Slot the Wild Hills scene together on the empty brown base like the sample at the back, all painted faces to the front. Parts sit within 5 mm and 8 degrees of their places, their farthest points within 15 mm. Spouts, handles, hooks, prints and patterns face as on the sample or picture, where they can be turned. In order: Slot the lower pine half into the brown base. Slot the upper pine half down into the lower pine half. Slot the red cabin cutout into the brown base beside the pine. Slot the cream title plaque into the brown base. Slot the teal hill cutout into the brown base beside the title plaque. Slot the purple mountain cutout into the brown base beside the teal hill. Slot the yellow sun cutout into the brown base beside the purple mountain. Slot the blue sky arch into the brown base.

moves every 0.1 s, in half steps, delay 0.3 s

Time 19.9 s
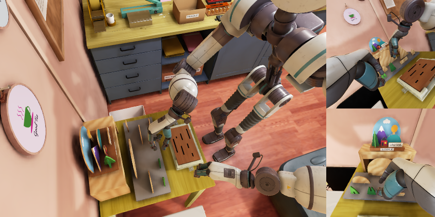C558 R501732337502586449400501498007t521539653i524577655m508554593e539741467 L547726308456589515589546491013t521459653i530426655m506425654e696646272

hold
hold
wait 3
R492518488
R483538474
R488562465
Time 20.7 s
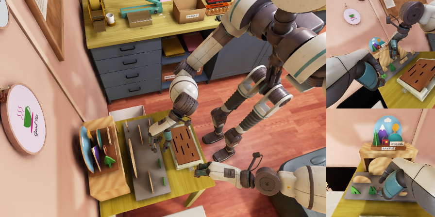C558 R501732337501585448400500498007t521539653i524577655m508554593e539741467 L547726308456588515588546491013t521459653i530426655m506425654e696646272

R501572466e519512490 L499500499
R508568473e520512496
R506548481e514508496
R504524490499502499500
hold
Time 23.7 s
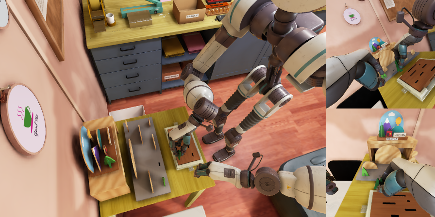C558 R529739336502585448400501498000t521548653i525567654m509554582e554750467 L547726308456588515588546491013t521459653i530426655m506425654e696646272

R520516505m500502498
R507508501
R500500500501500499500
hold
hold
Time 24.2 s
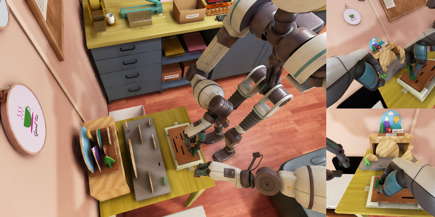C558 R542743340502585448400501497000t521548653i525567654m509556579e559753470 L547726308456588515588546490013t521459653i530426655m506425654e696646272

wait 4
Rt502511497
hold
hold
R501502499
R501506499499498499500
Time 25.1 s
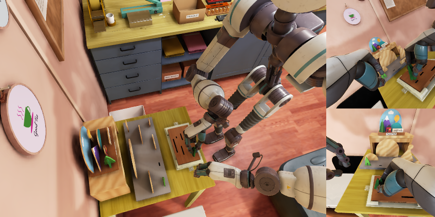C558 R542743340502585448400501497000t521548653i525567654m509556578e559753470 L547726308456589515588546491013t521459653i530426655m506425654e696646272

R503508500
R503508500499498499500
R503508500
R501508501500500497500
R500508500
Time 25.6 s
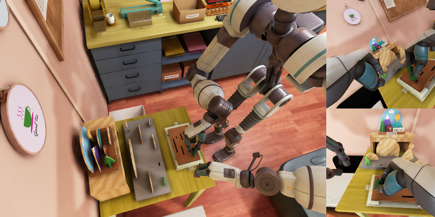C558 R542744340503585448400502496000t521548653i525567654m509556578e560754471 L547726308456589515588546491013t521459653i530426655m506425654e696646272

R500508500
R500510500
R500512500
R500510500
Rt503511496i501490497
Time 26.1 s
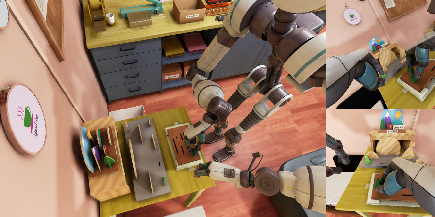C558 R543746340505585447400503496000t521548653i525567654m509556578e561754472 L547726308456589515588546491013t521459653i530426655m506425654e696646272

hold
hold
R500502500
R500506500500502500500
R500510500
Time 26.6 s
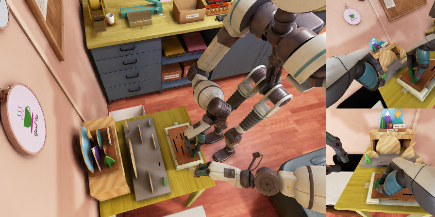C558 R543747340505585447400503496000t522548653i525568655m509556578e561754472 L547726308456589515588546491013t521459653i530426655m506425654e696646272

R503510500499504499500
R500510500e502500504
R500510500499504499500
hold
R500508500
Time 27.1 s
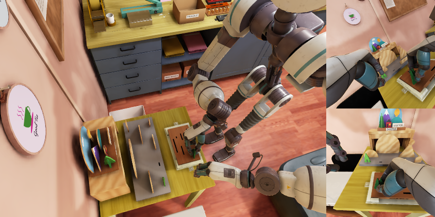C558 R543749340504584447400504498000t522548653i525568655m509556578e562755473 L547726308456589515588546491013t521459653i530426655m506425654e696646272

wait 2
R500506500t501505498i501495498
R500504500t500499500i500499500
R499502499i500501500
R500496500
R499480504t500499500i500501500
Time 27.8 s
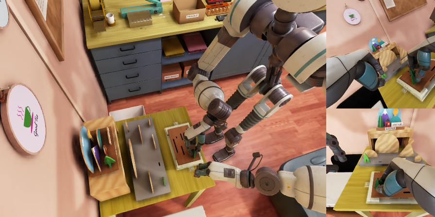C558 R543749340504584446400504499000t522547653i525568655m509556578e563755473 L547726308456589515588546491013t521459653i530426655m506425654e696646272

R496460507i500501500
R492438509t500495500i499505500m500500501e479488478
R488428505t500493500i499508500m500500502e471484469
R466438481m500498509e466478454
R445456453m500496508e463474443
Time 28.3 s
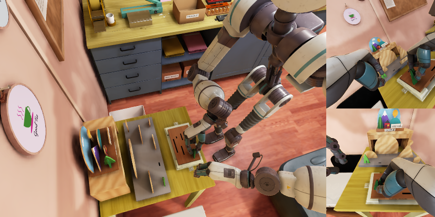C558 R542744341504584446400504499000t522545653i525570655m509556578e561754471 L547726308456588515588546491013t521459653i530426655m506425654e696646272

R430474437499500501500t500499500m500499508e462472444
R424484438m500502505e465472452
R422496443m500502505e467474462
R418498448497500503500
R419502452
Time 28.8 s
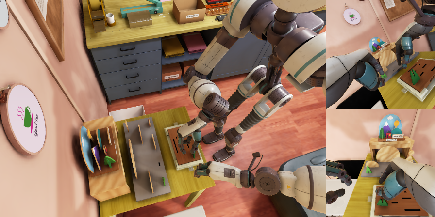C558 R530731332503584446400503499007t522538653i524578655m509553588e551748458 L547726308456589515588546491013t521459653i530426655m506425654e696646272

R424498456e472474475
R439500464499500501500
R453504474
R475506486499500501500
hold
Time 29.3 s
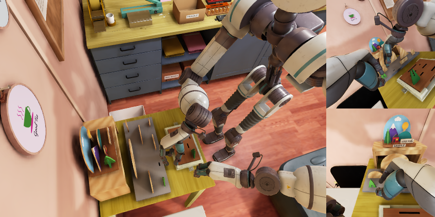C558 R510730319503584446400503499007t522538653i524578655m509555592e544741450 L547726308456589515588546491013t521459653i530426655m506425654e696646272

hold
hold
hold
hold
hold
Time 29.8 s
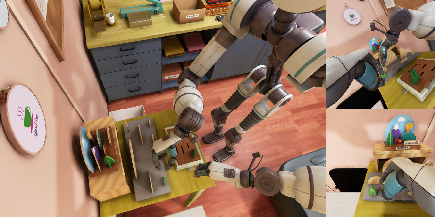C558 R506731317502584445400502499007t522538653i524578655m509555592e543740449 L547726308456588515588546491013t521459653i530426655m506425654e696646272

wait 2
R495510485
R491522468
R494540459
R499550462e509502487
R503550473500500503500
R503536484
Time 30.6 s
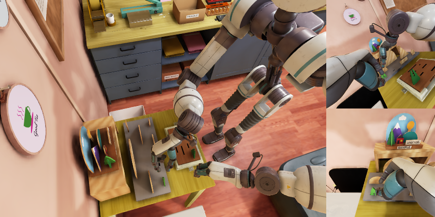C558 R504734313502584445400502499007t522538653i524578655m509555592e544740445 L547726308456589515588546491013t521459653i530426655m506425654e696646272

R504520493
R503508497
hold
hold
Rt499501500i500498500
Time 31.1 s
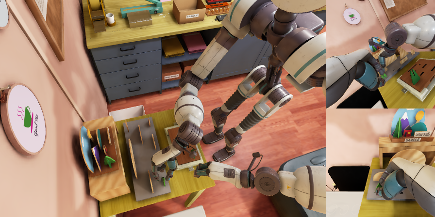C558 R505743307502584445400501499007t522538653i524578655m509555592e546741444 L547726308456589515588546490013t521459653i530426655m506425654e696646272

Rt499505500i500494500
hold
Rt500504500i501494500
Rt500504500i501494500
Rt500504500i501494500
Rt500504500i501495500
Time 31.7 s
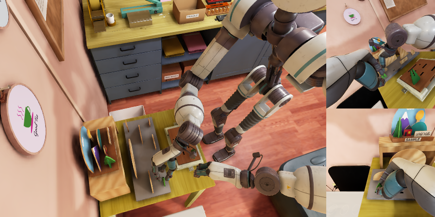C558 R505743307501584445400501499001t521542653i524572655m509555592e546741444 L547726308456589515588546491013t521459653i530426655m506425654e696646272

Rt500500499i500497499
Rt501504499i501494498m500499499
Rt501509497i501490496m500499496
R500498500t501513496i502489496
R500492500m500500496
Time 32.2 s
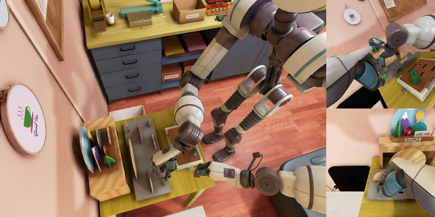C558 R505743307501584445400501499000t521545653i525567655m509555592e546741444 L547726308456589515588546491013t521459653i530426655m506425654e696646272

R500482500i502489496m500500496
R500470500m500500496
R501464501500498500500m500500496
R511470512500484500500e478492518
R521480524501468499500m500500496e470496546
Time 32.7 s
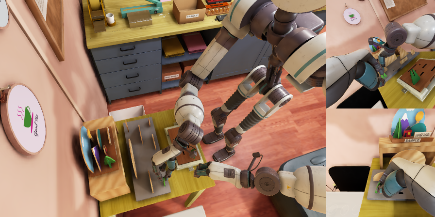C558 R505741307501584445400501499000t521546653i525566655m509554586e546740443 L547726308456588515588546491013t521459653i530426655m506425654e696646272

R529486537501456499500e464496567
R536486543499448499500e460494574
R541486542499444499500m500501498e456488576
R543484539500444497500e457482566
R544478532501444499500e455472553
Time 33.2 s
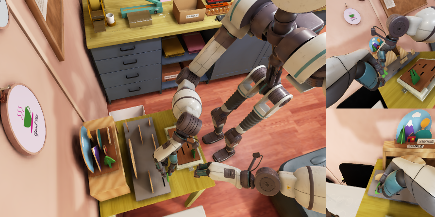C558 R511735313514584448403501475000t521546653i525566655m509554581e538738454 L547726308456588515588546491013t521459653i530426655m506425654e696646272

R546478530500442500500e454468545
R547476526499442499500
R548474524500442497500
R548470524500442497500
R545470524500442497500t503511496m500501499
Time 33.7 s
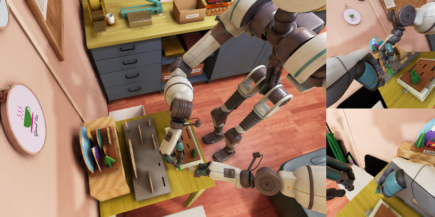C558 R523730322536585461427500432000t521546653i525566655m509555579e528732467 L547726308456588515588546491013t521459653i530426655m506425654e696646272

R541470529500444497500
R534470534501444499500
R530470538501446499500
R526472537501448499500
R517488529501460499500
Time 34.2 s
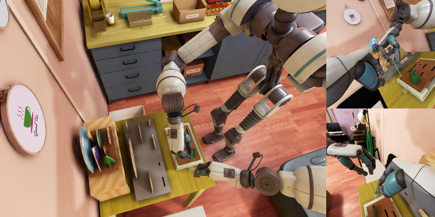C558 R536723330551584483468500405000t521546652i525566655m509556578e519723469 L547726308456588515588546491013t521459653i530426655m506425654e696646272

R511506521501474499500
R506510511500486497500
hold
hold
hold
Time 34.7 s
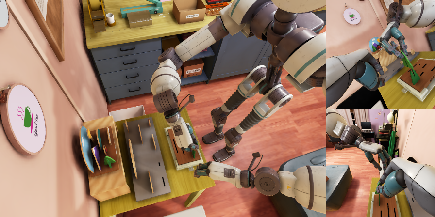C558 R541720338553585502502501400000t522546652i525565655m509556578e516720467 L547726308456589515588546491013t521459653i530426655m506425654e696646272

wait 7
R500502500
R500508500500502497500
R500512500
R500512500500502497500
R500510500
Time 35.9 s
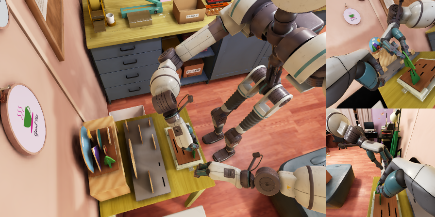C558 R541720338554584502503500400000t522546652i525565655m509556578e516720467 L547726308456588515588546491013t521459653i530426655m506425654e696646272

R500512500
R500510500
R500510500
R500510500
hold
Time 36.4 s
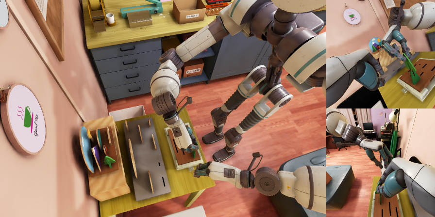C558 R541723338556583501502500400000t522546652i525565655m509556578e517721468 L547726308456589515588546491013t521459653i530426655m506425654e696646272

hold
hold
R500504500
R501508501
R501510501
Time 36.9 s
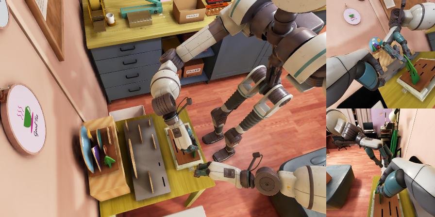C558 R541724338556583501502500400000t522546652i525565655m509556578e518722468 L547726308456589515588546491013t521459653i530426655m506425654e696646272

R501512499499500501500
R501512499
R501512499500500503500
R500510500
R500510500
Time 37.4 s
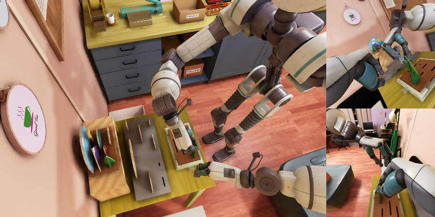C558 R541727338555583501502500400000t522546652i525565655m509556578e519723469 L547726308456589515588546491013t521459653i530426655m506425654e696646272

R501512501499500501500
R503514500
hold
R500506500
hold
